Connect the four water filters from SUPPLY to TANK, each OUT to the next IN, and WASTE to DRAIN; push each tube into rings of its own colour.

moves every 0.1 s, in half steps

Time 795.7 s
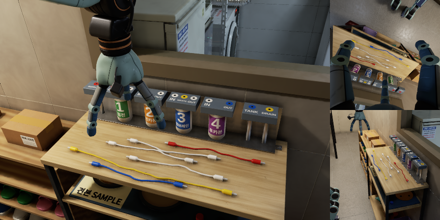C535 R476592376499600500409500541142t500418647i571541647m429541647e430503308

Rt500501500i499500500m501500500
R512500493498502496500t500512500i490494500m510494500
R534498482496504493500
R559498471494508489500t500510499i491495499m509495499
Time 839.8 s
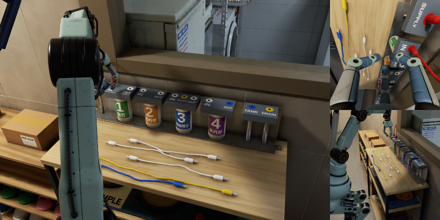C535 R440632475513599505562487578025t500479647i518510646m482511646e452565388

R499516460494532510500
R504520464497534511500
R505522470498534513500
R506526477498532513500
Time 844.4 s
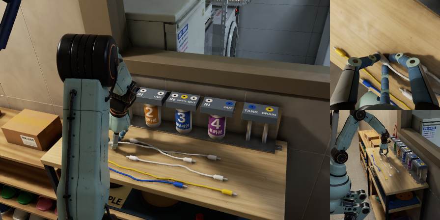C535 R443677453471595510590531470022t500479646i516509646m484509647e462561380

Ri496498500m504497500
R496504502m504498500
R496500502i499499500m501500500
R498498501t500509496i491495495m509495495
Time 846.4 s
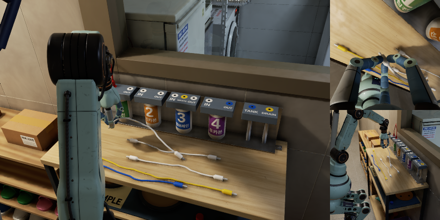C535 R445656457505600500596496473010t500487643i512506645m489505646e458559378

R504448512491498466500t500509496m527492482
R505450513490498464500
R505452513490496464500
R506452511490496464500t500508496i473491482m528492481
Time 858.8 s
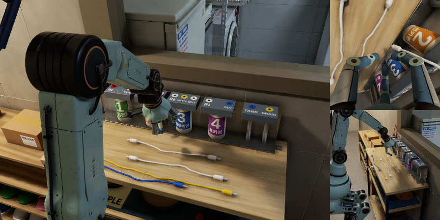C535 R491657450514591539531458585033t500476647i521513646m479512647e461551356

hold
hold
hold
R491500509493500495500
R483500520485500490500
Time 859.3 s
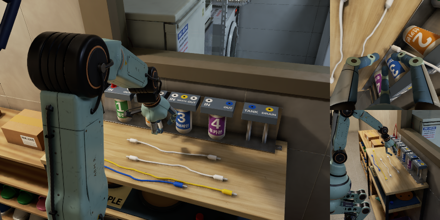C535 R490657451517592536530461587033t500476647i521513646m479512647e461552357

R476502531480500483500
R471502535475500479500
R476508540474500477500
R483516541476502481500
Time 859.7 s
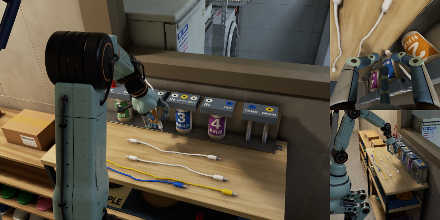C535 R485658459531593519525473593033t500476647i521513646m479512647e462556369

R496526531487502489500
R508528519496500497500
R510520511
R507512505
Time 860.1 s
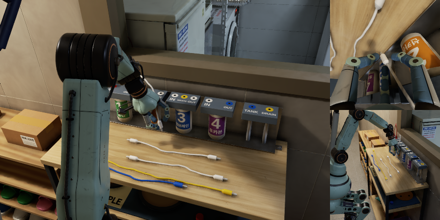C535 R486663463533593515525476594033t500476647i521513646m479512647e462560379

hold
R500502500
hold
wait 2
Rt500511500i490494500m510494500
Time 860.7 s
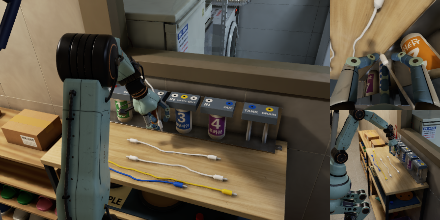C535 R486663463533593515525476594032t500477647i521512646m479512647e462560379

R497500499
Rt500506500m505497500
Rt500501499i498499499m502499499
Rt500508496i492495495m510495494
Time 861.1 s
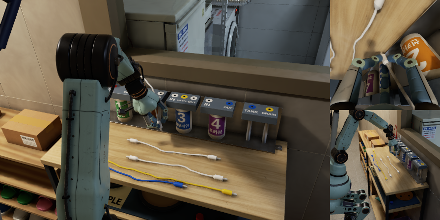C535 R486663463533593515525476594015t500485647i513508647m486508647e462560379

Rt500515493i484491490m518490489
R500498500t500514493i484491490
R500496500i484491490m517491490
R498488496i484491490m517490490
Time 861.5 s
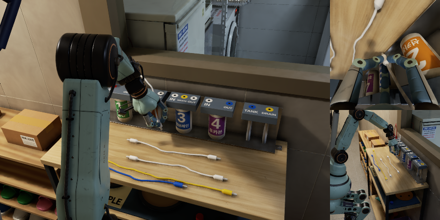C535 R486663463533593515525476594010t500488646i512507645m488507645e462560379

R497480495i483491490
R498482496t500513493m518490489
R499490498i482491489
Rt500514493
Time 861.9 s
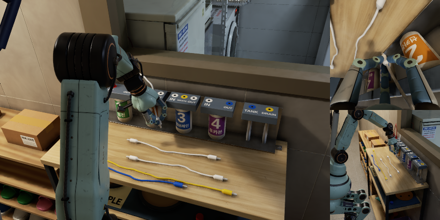C535 R486660462533593515525476594010t500488646i512507645m488506646e462559377

Rt500514492i482490488m519490488
Ri481490488m520490488
Rt500515492m520489487
R499496498i480489487m521489486
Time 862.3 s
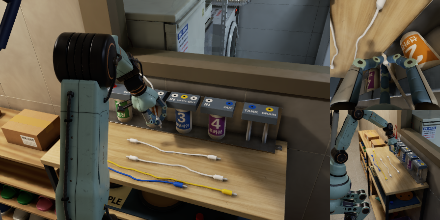C535 R486659462533593515525476594009t500489646i511507645m488507646e462559377

R488482495505500504500t500515491
R477464492509500513500t500516491i479489486m522488486
R467442493512502519500
R457424500515502519500i478489486m523488485
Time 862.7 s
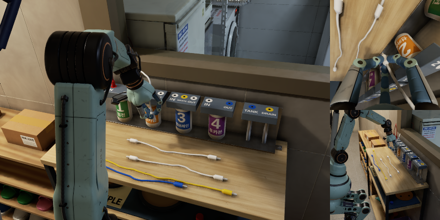C535 R480650461524594522528472592009t500489645i511507645m488507646e462556369

R456416514513500516500
R459416526508500511500
R464422544505500509500
R472434558503500505500
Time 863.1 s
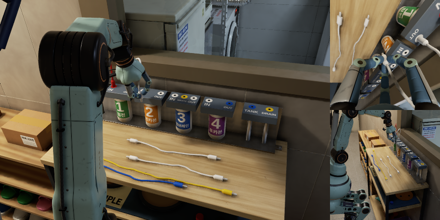C535 R471634467517595527530469590009t500489645i511507645m488507646e461554365

R488462572502500504500
R502490580
R509508572
R509514552502500499500
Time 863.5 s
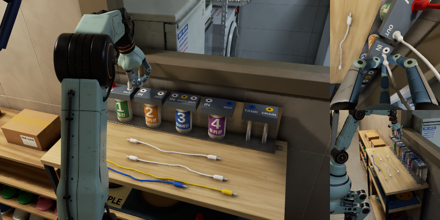C535 R471630484515595527531469590009t500489645i511507645m488507646e461560379

R506510529
R505506513
R503504505
hold
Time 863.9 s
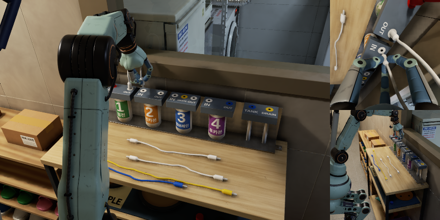C535 R472631487516595528531468590009t500489645i511507645m488507646e461562383

hold
hold
hold
R500508500502500499500
R501514502501498497500
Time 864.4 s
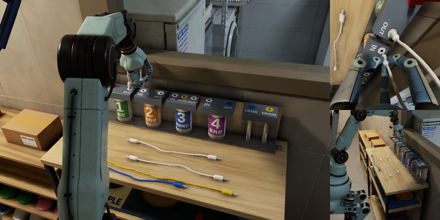C535 R472632487516594529531467589009t500489645i511507645m488507646e461562383

R500514500501498497500
R500514500
R500514500i478490486m523489485
R500514500
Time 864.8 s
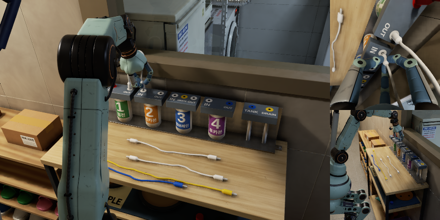C535 R472635487517594529530467589009t500489645i511507645m488507646e461562383

R500510500
Rt500516491i479487486m523487485
hold
hold
R501512502
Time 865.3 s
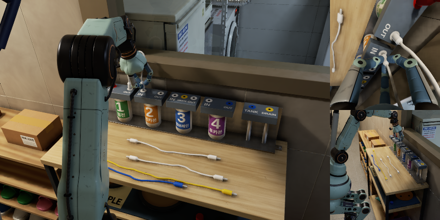C535 R472635487517594530530466589009t500489645i511507645m488507646e461562383

R501518502
hold
R501510502
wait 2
R501506502t500514492i482489488m521488487
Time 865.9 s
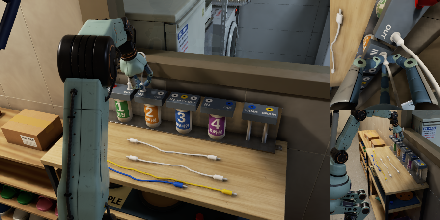C535 R472637487517594530530466589009t500489645i511507645m488507646e461562383

R501504502498500501500t500505496i491494494m511494493
R504504503497500506500t500495500i502500500m499501499
R505504504496500509500t500492502i506503502m495503501
R503502505496500509500t500492502i507504502m495504501
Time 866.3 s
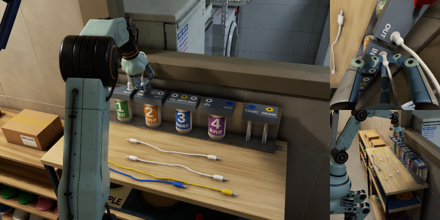C535 R472637487514595528531469590013t500486645i513507645m487507645e461563384

R502498504496500509500t500494501m496503501
Rt500498500i502501500
hold
Rt500501500
Rm501500500
hold
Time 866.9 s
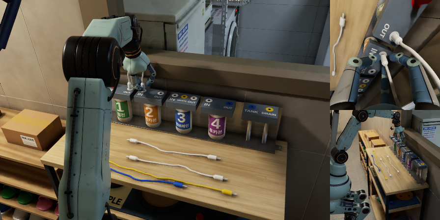C535 R472637488509596526532472591024t500480647i518510646m483510647e462564386

hold
Rt500505500i496498500m504497500
hold
Rt500505500i496498500m504497500
Rt500501500i496498500m505497500
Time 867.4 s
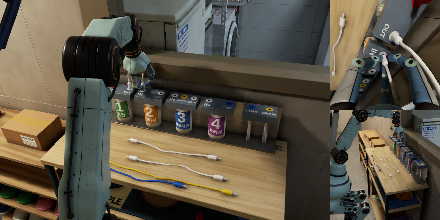C535 R472637488509596526532472591015t500484647i514508646m486508647e462564386

Ri496498500
Rt500502499i499500500m502499499
Rt500513494i487492492m515492491
Rt500522487i476486481m526485480
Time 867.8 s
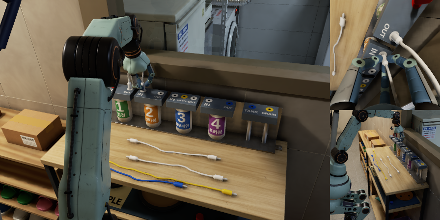C535 R472637488509596526532472591010t500486646i511506646m489507646e462564386

Rt500525484i472484477m530482475
Rm529483476
Rt500528481i469482472m534480469
Rt500531478i465480466m537478463
Rt500534474i463478460m539476457
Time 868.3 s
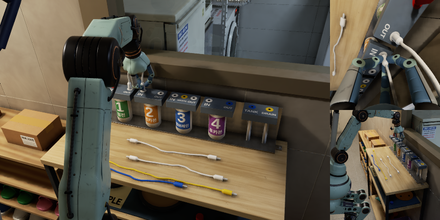C535 R472637488509596526532473591008t500487645i510506645m490507646e462564386

hold
R499500503
R499502503
R501504502
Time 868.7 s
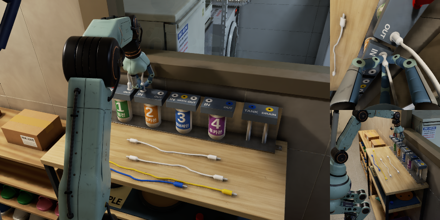C535 R472637488509596526532473591008t500488645i510506645m490507646e462564386

hold
hold
R499510503t500533476i464478462m538477460
R499516503t500532477i464479464m537477461
R500522504t500531477i465479465m537477462
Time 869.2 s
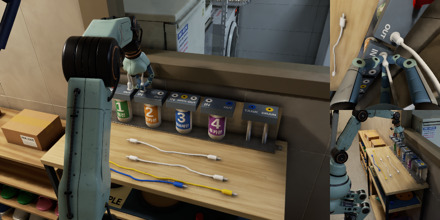C535 R472637488509596526532472590008t500488645i509507644m490507645e462564386

R500526504t500530479i465479466m536477464
R500530504
R500536504
R500540504i466479467m536478464
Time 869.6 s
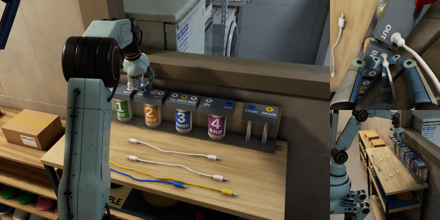C535 R472639488510596527532472590008t500489644i509507644m490508645e462564386

R502538504
hold
Ri467478468m535477466
hold
hold
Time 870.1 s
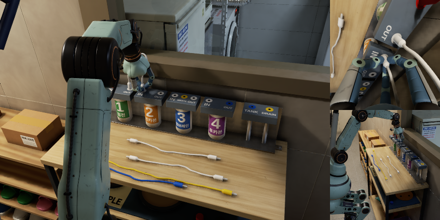C535 R472639487510596527532471590008t500490644i509508644m490509645e462564386

R503520505
R503506505
R502498504
R501492502
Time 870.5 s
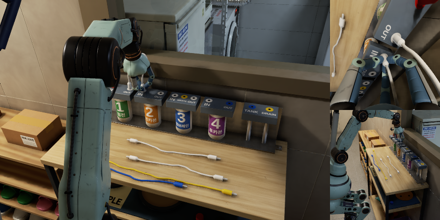C535 R472639488509596526532473591008t500488644i510507644m490507645e462564386

R501490502
hold
R501492502
hold
Rt500524485i473484478m529483477
R501496502t500509496i490494494m511494494
R501500502t500499500i501500500m499500500
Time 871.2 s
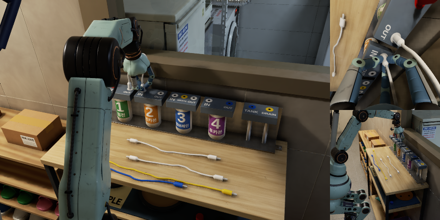C535 R472639488509596525532473591009t500487645i510507645m489507646e462564386

Rt500497500i502501500m498501500
Rt500496499i503502499m497502499
R501498502
R500494500i502501500
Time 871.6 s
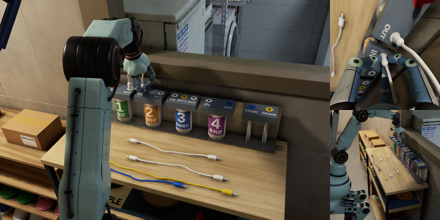C535 R472638488509596526532472591017t500483645i513508644m486509645e462564386

R503486492
R504476482t500499501i502501501m498501501
R503468467498506501500t500498501i503501501m497501501
R503466453496512502500t500498501i503501501m497501501
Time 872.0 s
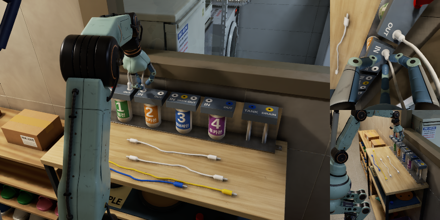C535 R473634484510596525534473590022t500481645i517510646m485510646e462562382

R497480443493520504500t500498501i501500501
R493496436490528507500
R490506438490530507500m499500501
R491508435489532506500
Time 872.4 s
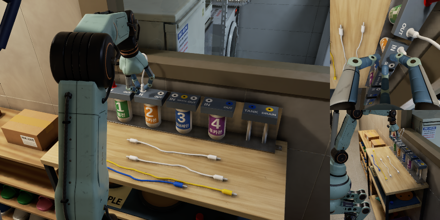C535 R471631471510598518551479583025t500480646i518510647m483510646e462557373

R491510439489532508500
R493514447489532510500
R497518456492532511500
R497520461494532510500
